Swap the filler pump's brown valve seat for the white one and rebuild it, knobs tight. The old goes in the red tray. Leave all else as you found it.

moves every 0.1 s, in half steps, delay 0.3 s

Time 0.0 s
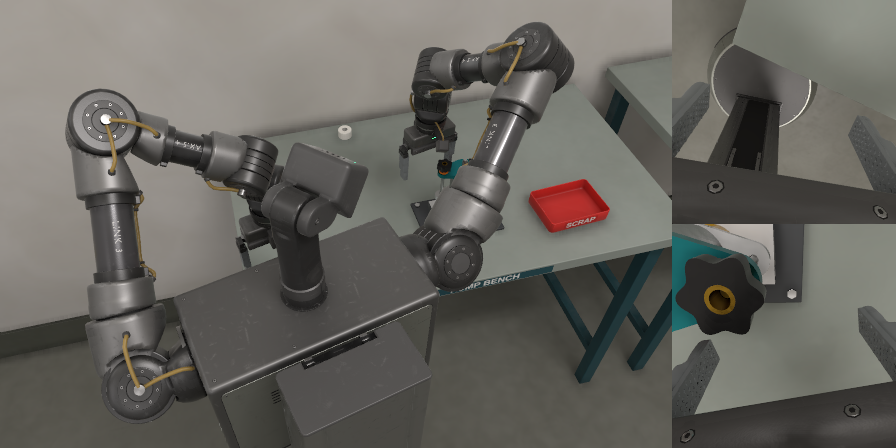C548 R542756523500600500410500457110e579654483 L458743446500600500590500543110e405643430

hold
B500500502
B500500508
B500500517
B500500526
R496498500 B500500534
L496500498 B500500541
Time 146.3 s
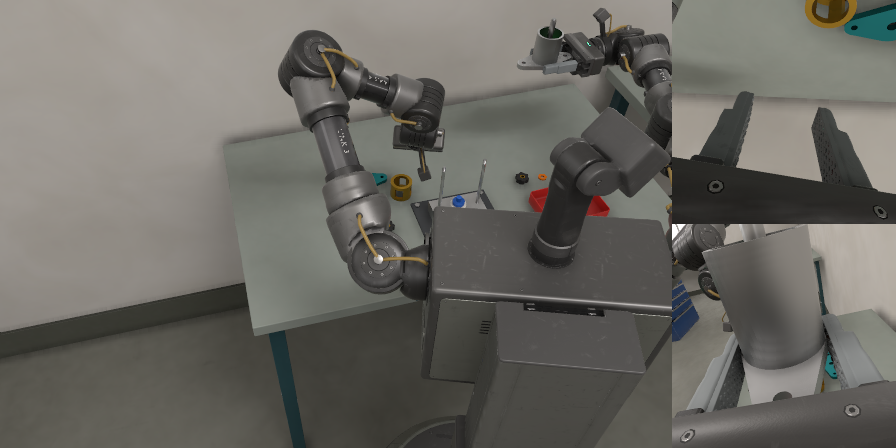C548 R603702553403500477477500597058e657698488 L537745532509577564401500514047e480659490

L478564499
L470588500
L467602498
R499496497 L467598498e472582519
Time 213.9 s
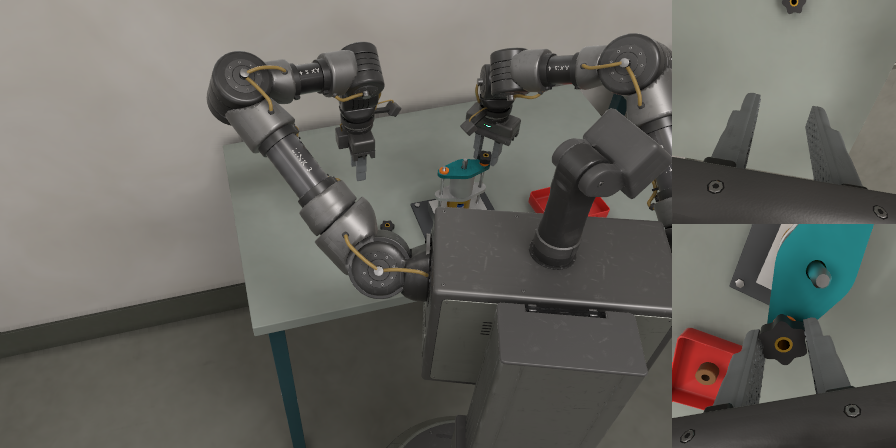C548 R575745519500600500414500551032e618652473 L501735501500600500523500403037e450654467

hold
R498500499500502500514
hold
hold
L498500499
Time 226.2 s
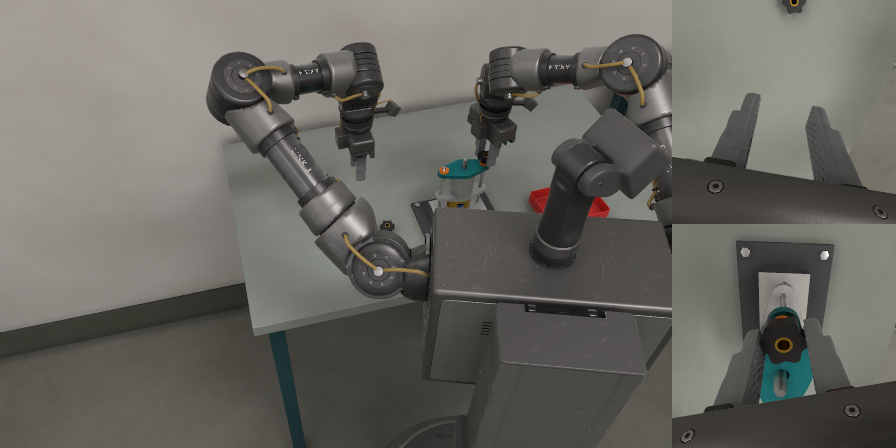C548 R575745519500600500556500417032e619654475 L501735501500600500523500403037e450654467

R499498502500380500500e499502502
R499498502500378500500e496498498
R498498504500380500500e496498498
R498498504500378500500e497502501
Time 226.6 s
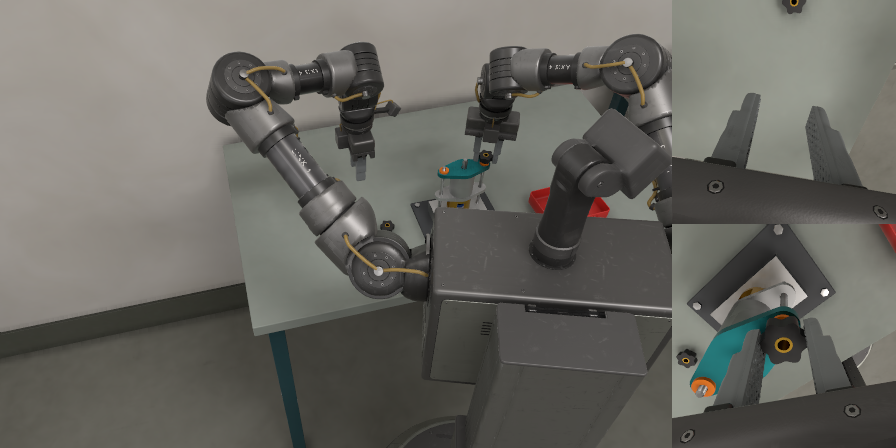C548 R575745519500600500599500488032e619654475 L501735501500600500523500403037e450654467

R498498504500378500500e499502502
R498498504500380500500e500502500
R498498504500380500500e499498497
R496498503502378501500e497496496
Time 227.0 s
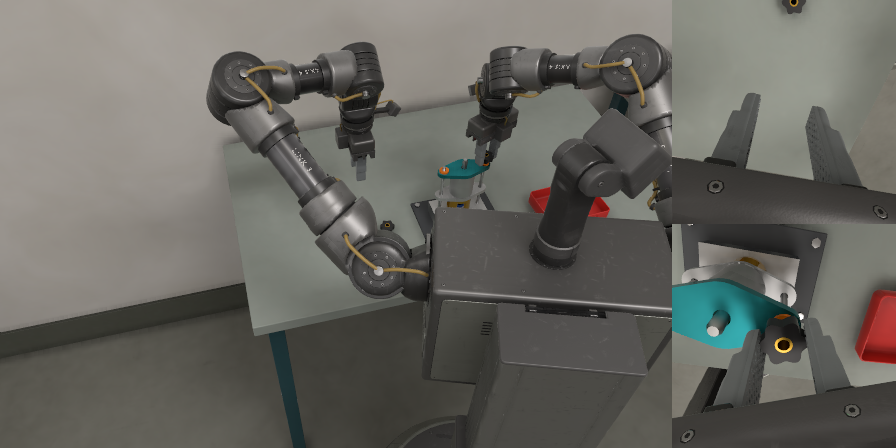C548 R575745519500600500567500574032e619654475 L501736501500600500523500403037e450654467

R496498503502378501500e498498499
R497498501500376500500e500502500
R497498501502378501500e500500500
R497498501502378501500
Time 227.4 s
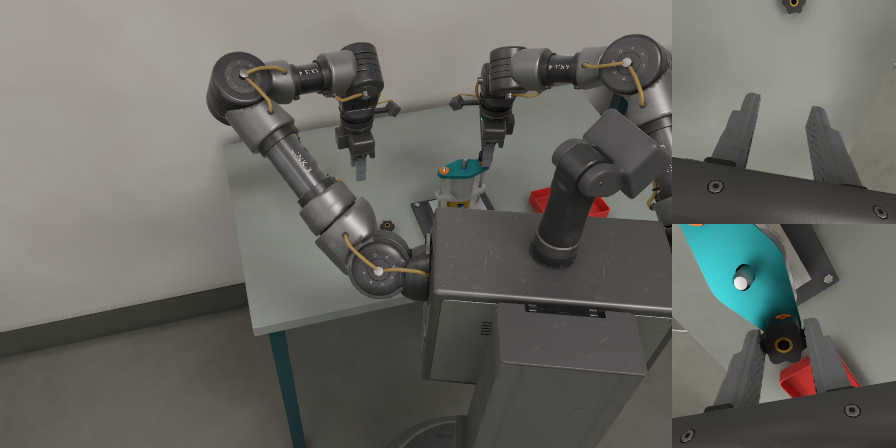C548 R575745519500600500490500600032e619654474 L501736501500600500523500403037e450654467

R497498501500386500500e491488491
R497498501500424500500
hold
hold
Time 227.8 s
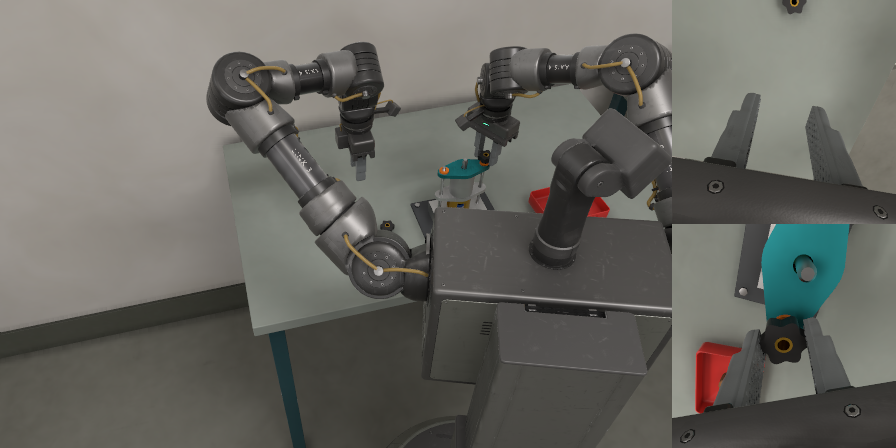C548 R575745519500600500426500567032e618653474 L501736501500600500523500403037e450654467

hold
R497498501502500501514
hold
hold
hold
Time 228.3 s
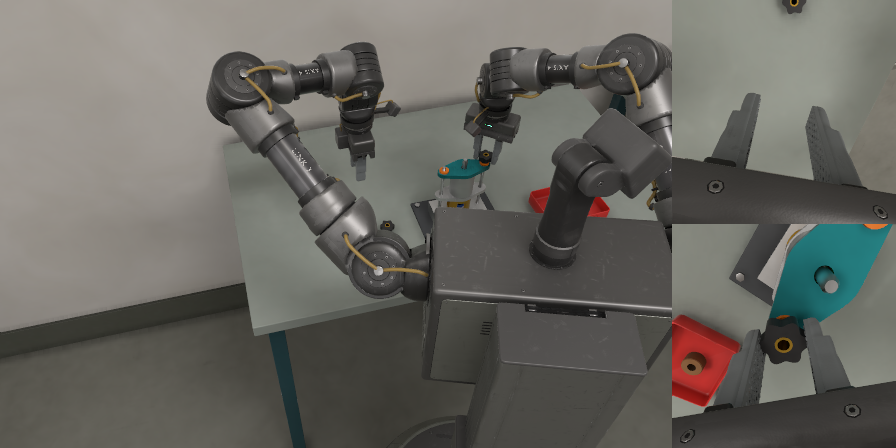C548 R575745519500600500412500548032e617652473 L501736501500600500523500403037e450654467

R501500498500526500500
R501500498500572500500
R500502500499606502500
R502500501499620502500
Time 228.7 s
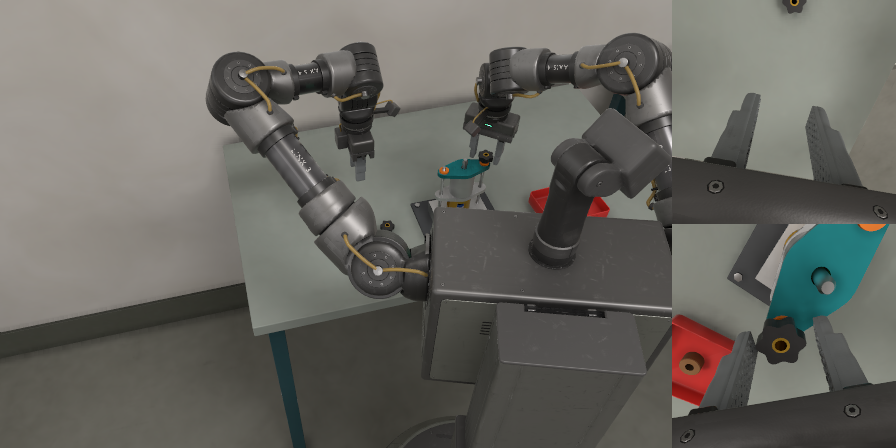C548 R575744519500600500415500552046e618652473 L500736501500600500523500403037e450654467

R502500501500622500500
R501500498500622500500
R500500500500622500500
R500500500500622500500
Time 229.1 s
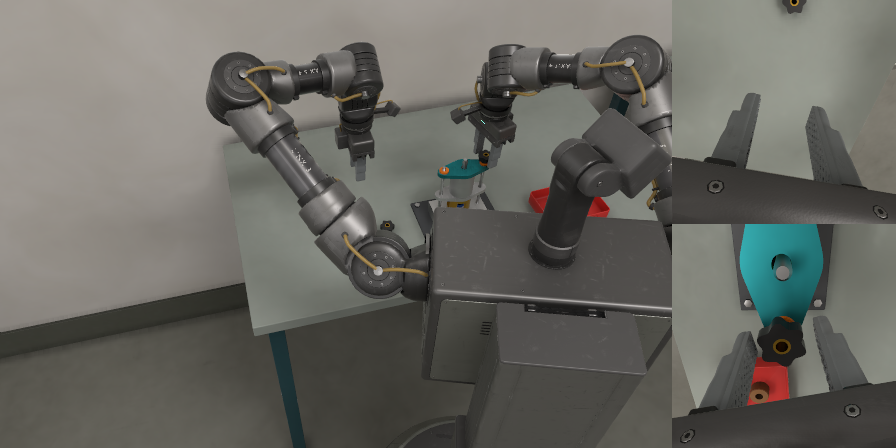C548 R575744519500600500466500594046e620656476 L500736501500600500523500403037e450654467

R500500500500622500500e502516508
R500500500500622500500e501506503
R501500498500622500500e499502502
R499500497500622500500e497500501
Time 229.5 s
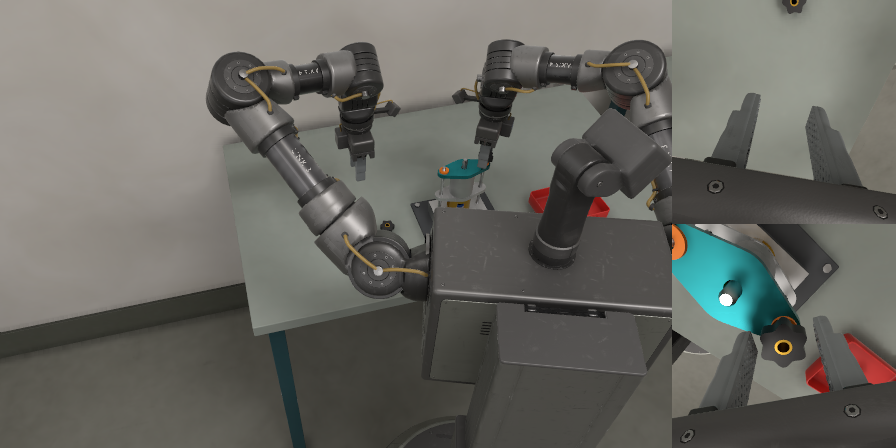C548 R575745519500600500548500588046e622661479 L500736501500600500523500403037e450654467

R500500500500622500500e498500499
R500500500500622500500e497502501
R500500500500622500500e500502500
R500500500500624500500e498498499
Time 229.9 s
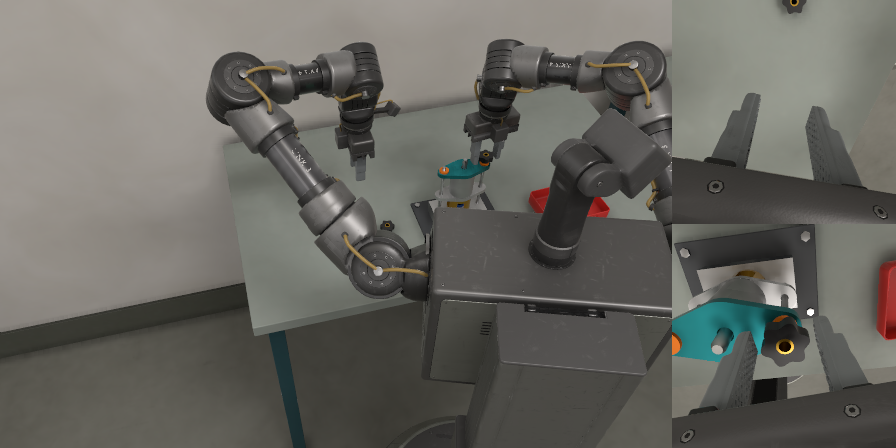C548 R575745519500600500597500523046e622662480 L500736501500600500523500403037e450654467

R500498500500624500500e499496497
R500498500500622500500e498498499
R501500498500620500500e502502501
R501500498500622500500e502500501
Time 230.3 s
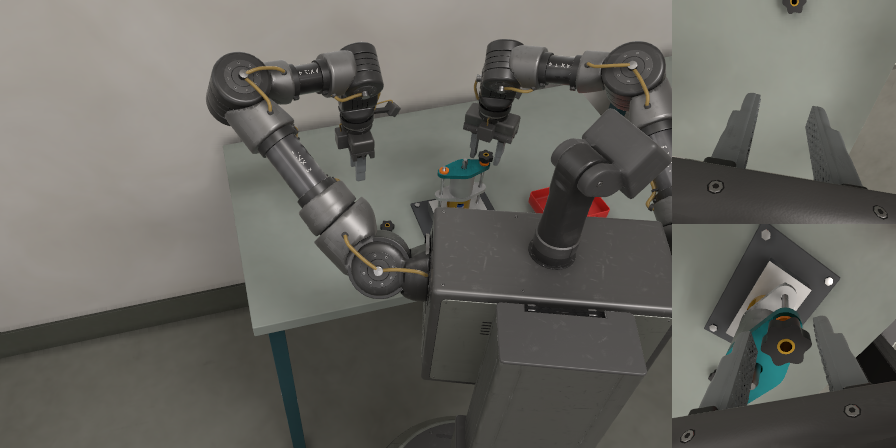C548 R575745519500600500581500442046e622662480 L500736501500600500523500403037e450654467

R500500500500622500500e503500499
R500500500500622500500e500500500
R500500500500622500500e501500498
R500500500500622500500e500502500
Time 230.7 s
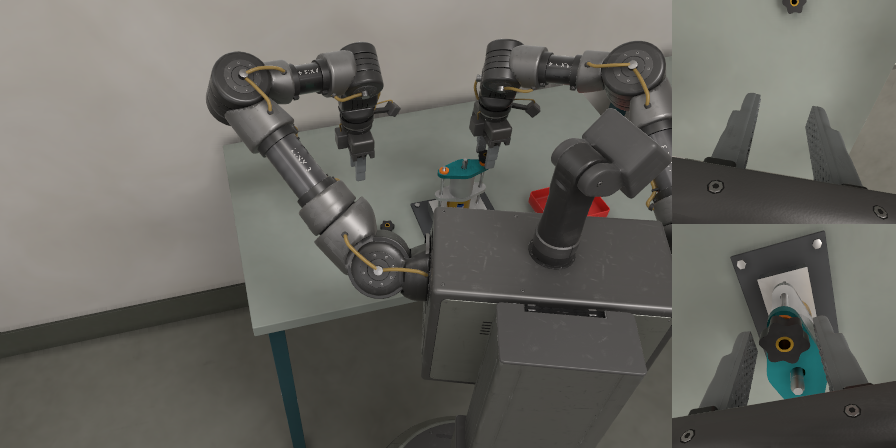C548 R575745519500600500500500400046e622662480 L501736501500600500523500403037e450654467

R500500500500624500500e502504501
R500500500500622500500e504502500
R502498501500596500500
R503500499500552500500
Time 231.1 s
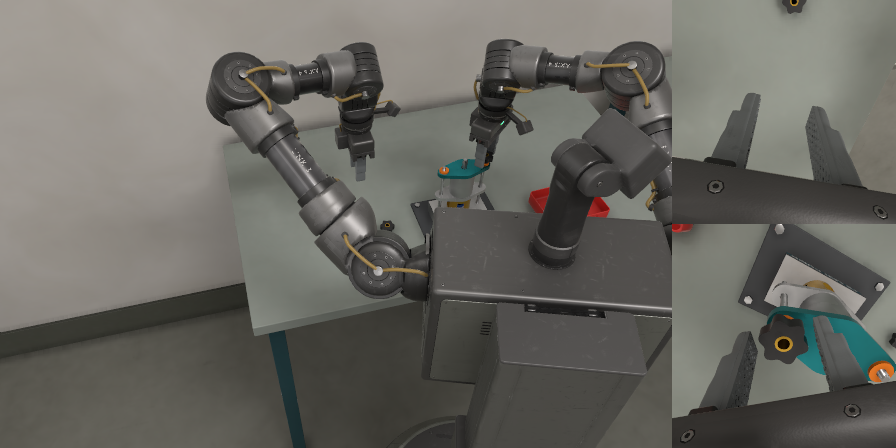C548 R575745519500600500433500426046e622662480 L500736501500600500523500403037e450654467

R501500498500516500477
hold
hold
hold
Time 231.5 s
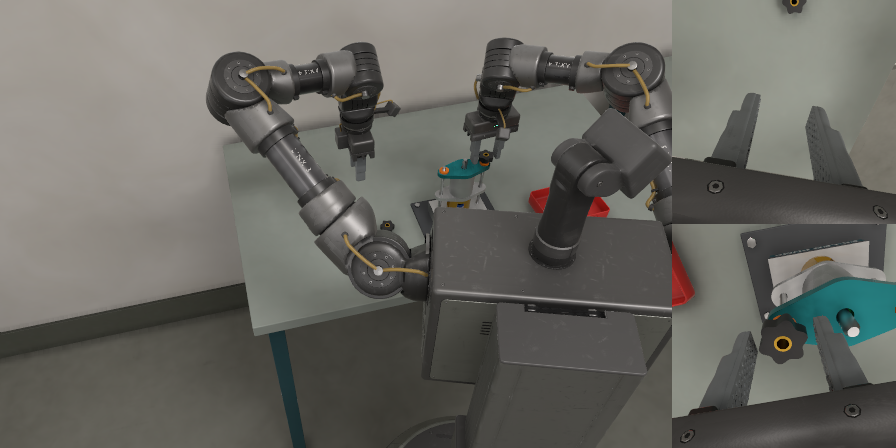C548 R575745519500600500404500472046e622663480 L500736501500600500523500403037e450654467

hold
hold
R500498500500474500500e499488493
R500498500500428500500
R500498500500394500500
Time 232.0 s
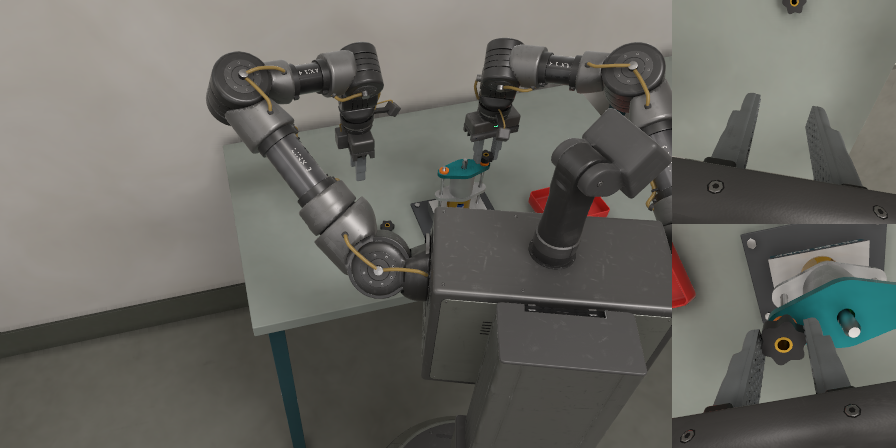C548 R575745519500600500404500472032e622663480 L501736501500600500523500403037e450654467

R500498500500380500500e491472484
R500498500500378500500
R500498500500380500500
R500498500500380500500
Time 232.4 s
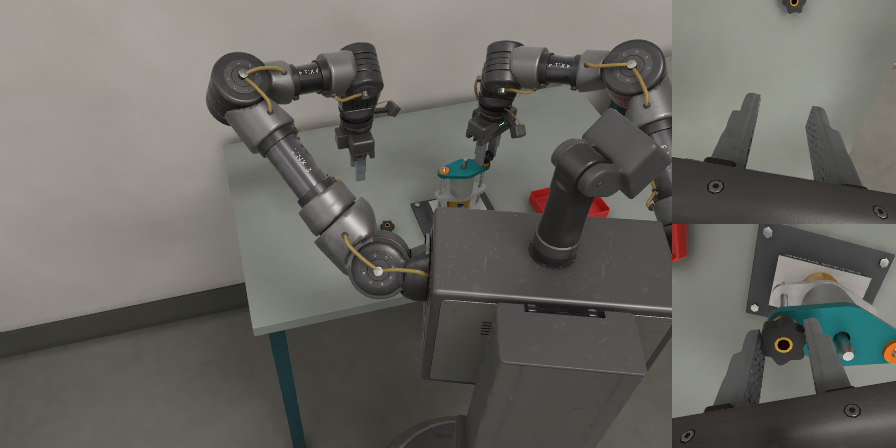C548 R575745519500600500430500428032e622660479 L500736501500600500523500403037e450654467

R500498500500378500500
R500498500500378500500e495490493
R501498503500380500500e498498499
R501498503500380500500e499502502
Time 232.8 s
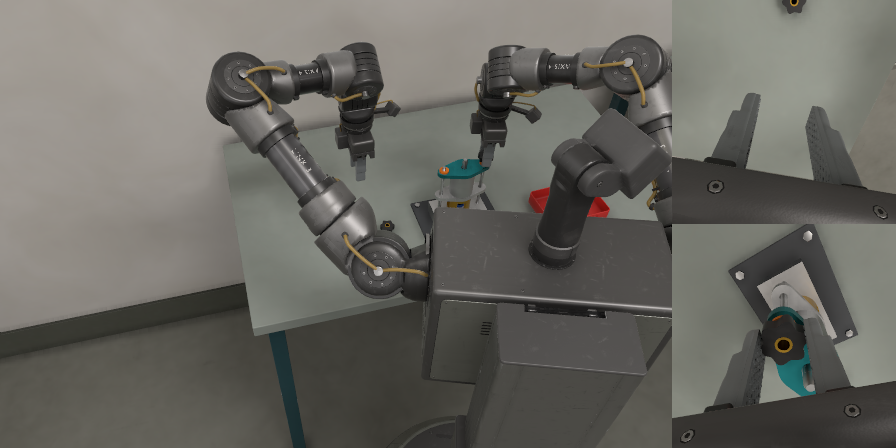C548 R575745519500600500507500400032e620655475 L501736501500600500523500403037e450654467

R501498503500378500500e497502501
R501498503500378500500e497502501
R501498503500378500500e498500499
R499498502500378500500e496498500
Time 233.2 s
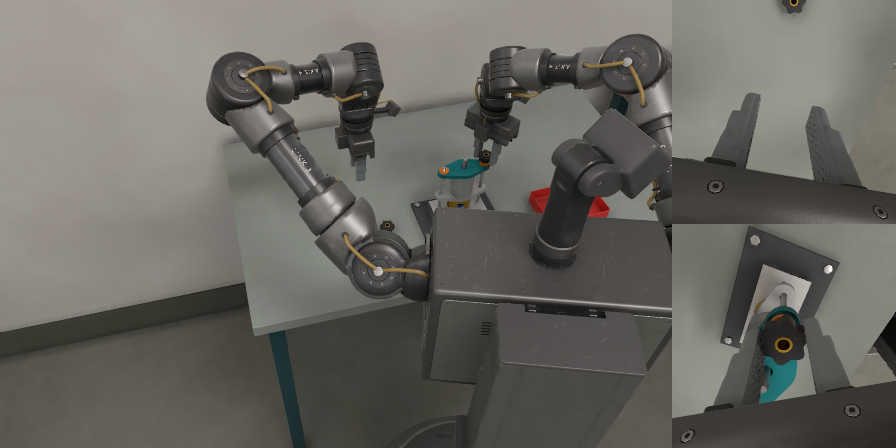C548 R575745519500600500585500448032e619654474 L501736501500600500523500403037e450654467

R498498504500378500500e496500500
R498498504500378500500e497502501
R498498504500378500500e496500498
R498498504500378500500e496498498
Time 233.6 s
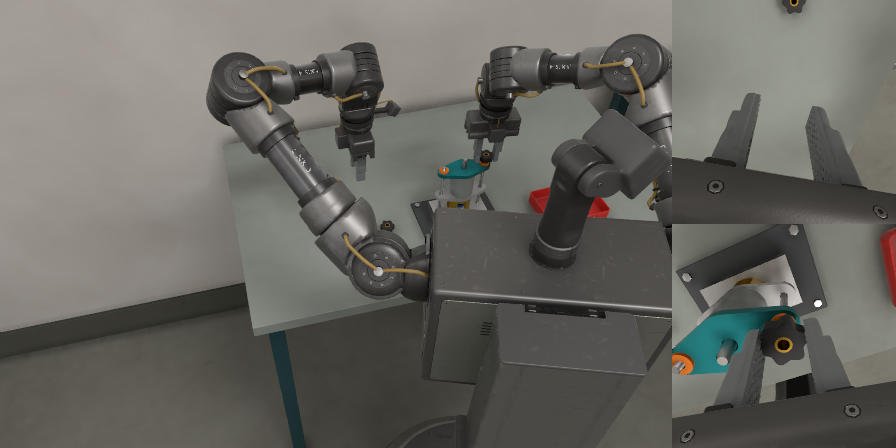C548 R575745519500600500596500530032e619654474 L501735501500600500523500403037e450654467

R498498504502376501500e498498499
R498498504502378501500e499502502
R496498503502378501500e499502502
R496498503502378501500e498498499
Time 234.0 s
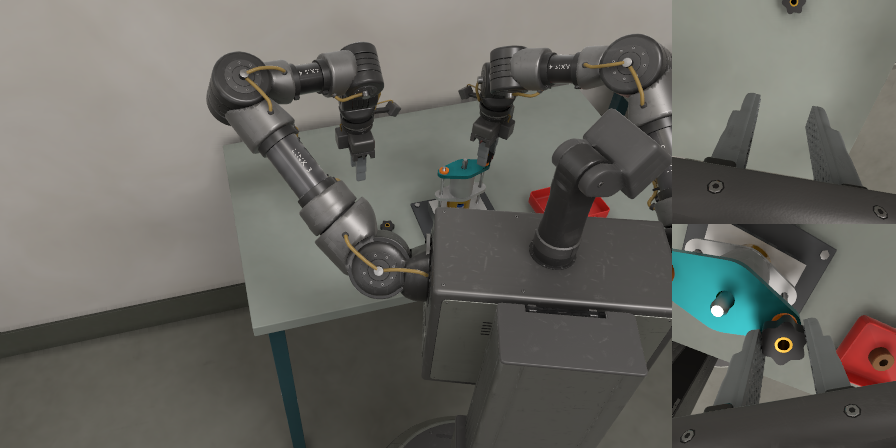C548 R575744519500600499541501591032e619654474 L501736501500600500523500403037e450654467

R497498501502378501500e498498499
R497498501502378501500e500498500
R497498501500378500500
R497498501500402500500
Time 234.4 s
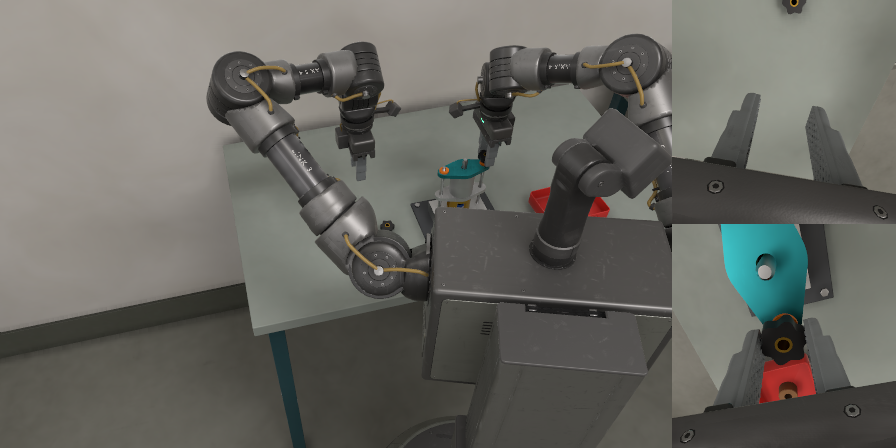C548 R575744519500600500469500595032e619654474 L501736501500600500523500403037e450654467

R497498501502448501500
hold
hold
hold
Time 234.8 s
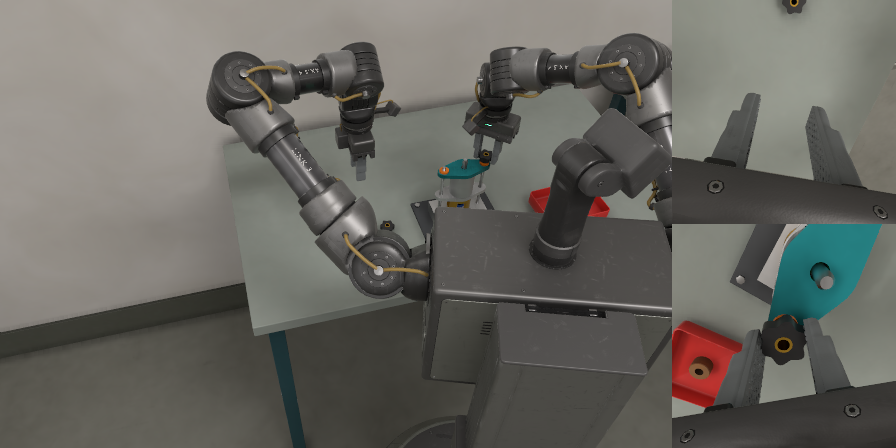C548 R575744519500600500413500550032e617652473 L501736501500600500523500403037e450654467

R497498501500500500514
hold
hold
hold
R501500498500508500500
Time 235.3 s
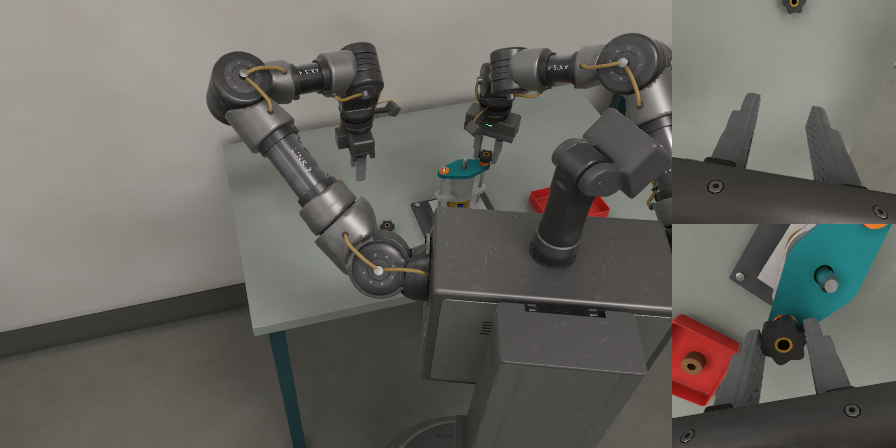C548 R575744519501600500412501548032e617652473 L501736501500600500523500403037e450654467

R501500498500544500500
R501500498500584500500
R500502500500608500500
R502500501502612501500
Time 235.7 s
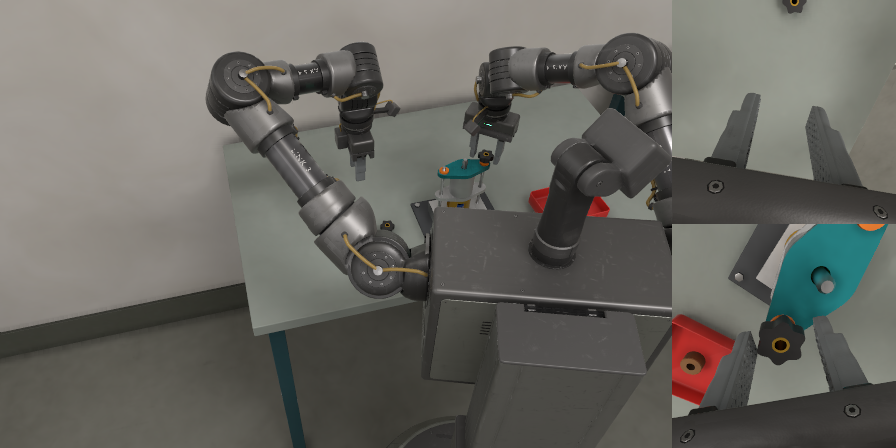C548 R575744519500600500414500551046e618652473 L500736501500600500523500403037e450654467

R500500500500614500500
R500498500500612500500
R500500500500614500500
R500500500500612500500
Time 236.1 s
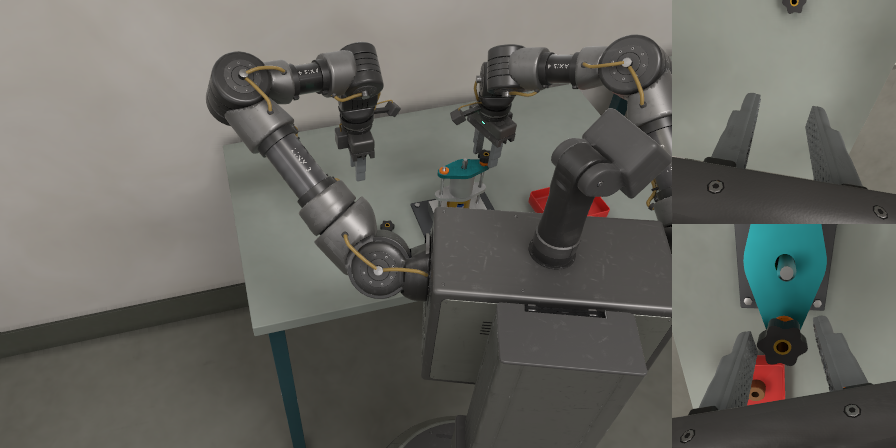C548 R575744519500600500470500595046e620657476 L500736501500600500523500403037e450654467

R500500500500614500500
R501500498500614500500e504510505
R501500498500614500500e500500500
R501500498500606500500e498498499
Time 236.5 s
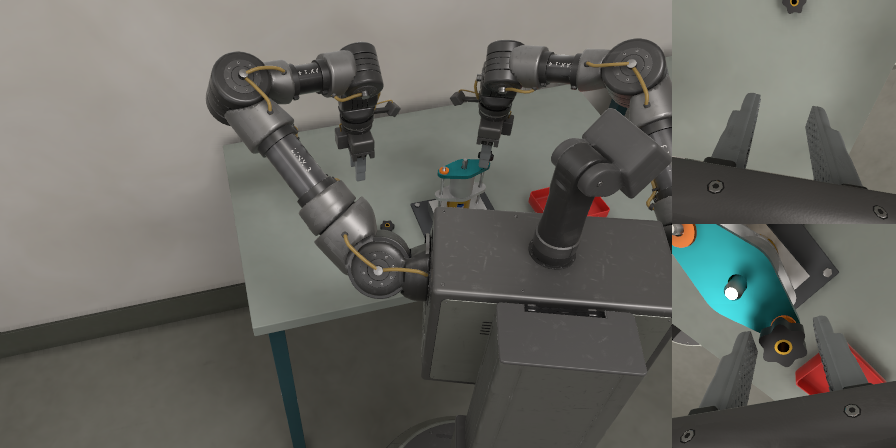C548 R575744519500600500538500593046e622661479 L500736501500600500523500403037e450654467

R498500499500568500500
R500500500500528500477
hold
hold
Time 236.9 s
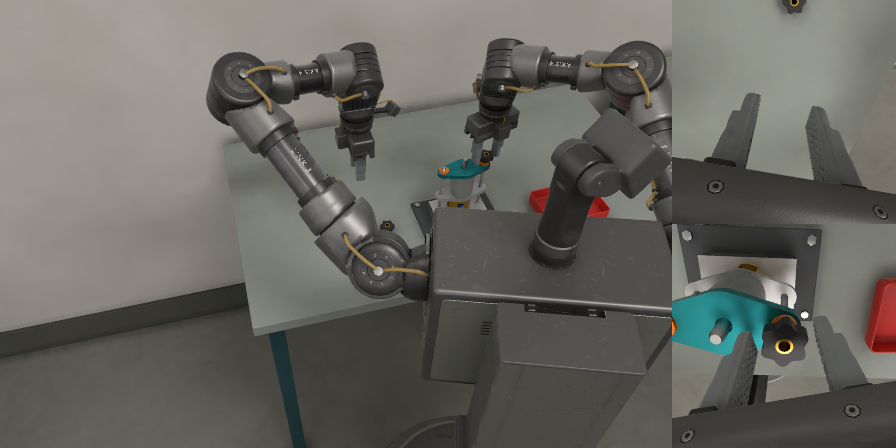C548 R575744519500600500594500533046e622662480 L500736501500600500523500403037e450654467

hold
hold
hold
R500500500500492500500
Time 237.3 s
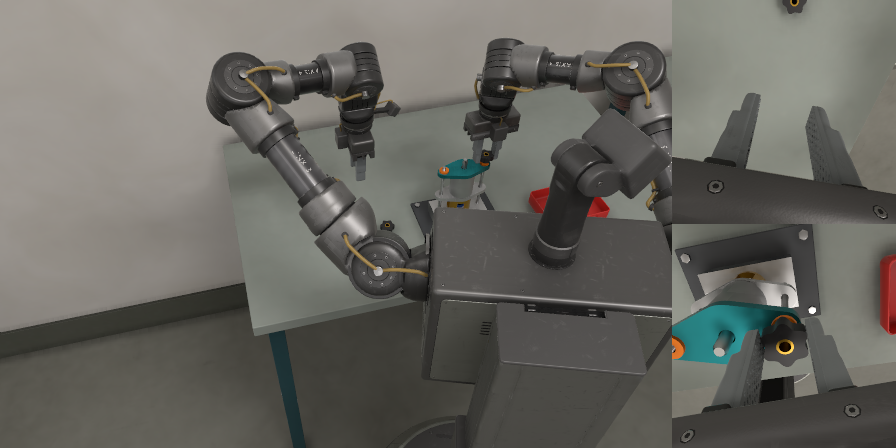C548 R575744519500600500596500528032e622662480 L501736501500600500523500403037e450654467

R500500500500456500500
R500498500500416500500
R500498500500394500500
R500498500500388500500
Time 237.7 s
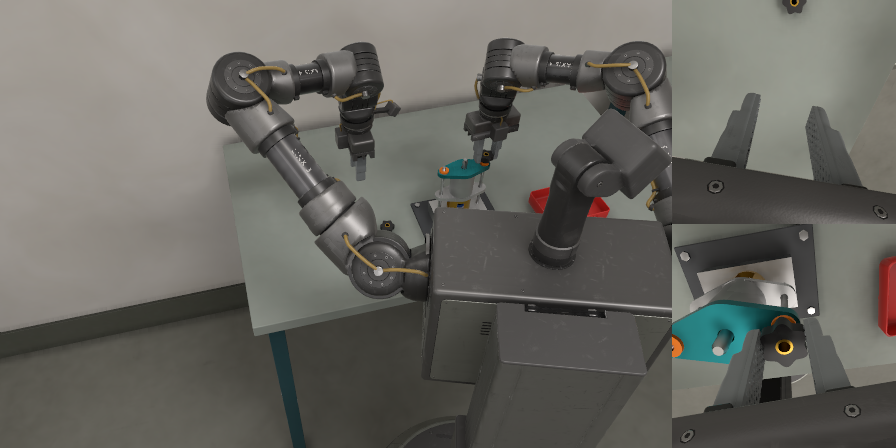C548 R575744519500600500592500539032e622662479 L501736501500600500523500403037e450654467

R500496500500386500500
R500496500500388500500
R500498500500388500500
R500498500502388501500e493480487
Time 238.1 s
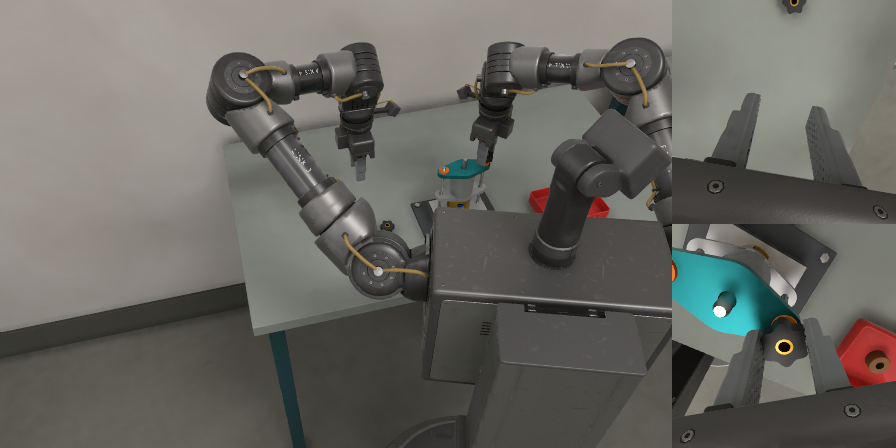C548 R575744519500600500540500592032e620657476 L500736501500600500523500403037e450654467

R502498501502388501500e500492496
R502498501500388500500e503498499
R502498501500388500500
R502498501500394500500e491488491
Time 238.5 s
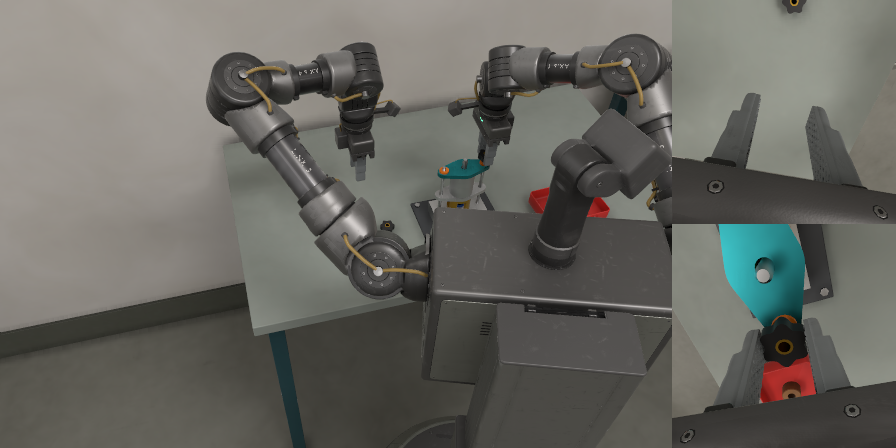C548 R574744519500600500473500596032e619654474 L500736501500600500523500403037e450654467

R501498503500430500500
hold
hold
hold
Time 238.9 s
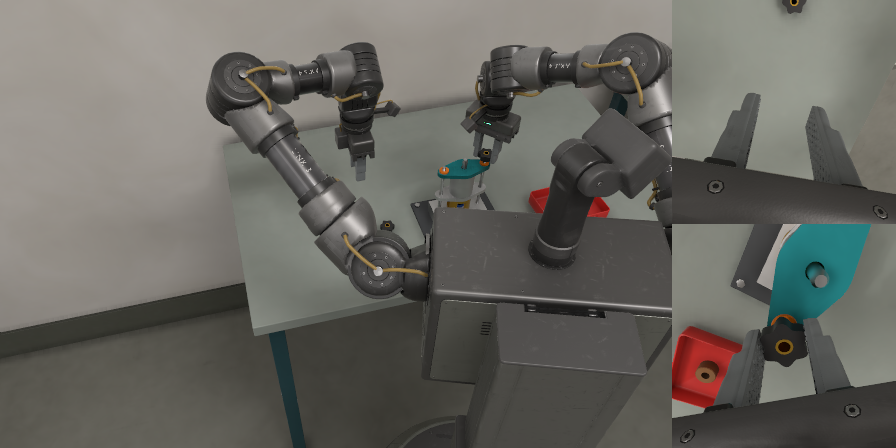C548 R575743519500600500415500552032e618652473 L500736501500600500523500403037e450654467

hold
R502486496 L512502502
R510474499 L528504506
R539468508500506500500 L557506513
R574474515500512500500 L581506519
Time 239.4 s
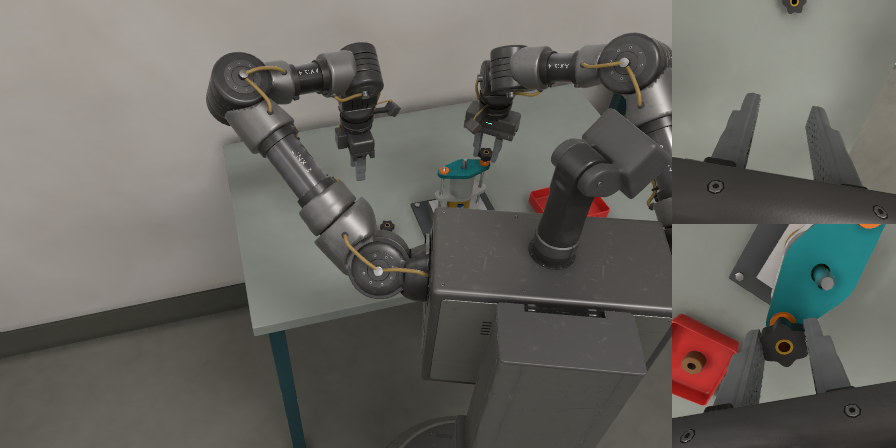C548 R575743519500600500412500548032e618651472 L501736501500600500523500403037e450654468

R606484523500516500500 L607508524e590482556
R623496528500518500500 L619510528e604484556
R631502530500520500500 L623510528e612490554
R632504529500520500500 L622512527e612500549
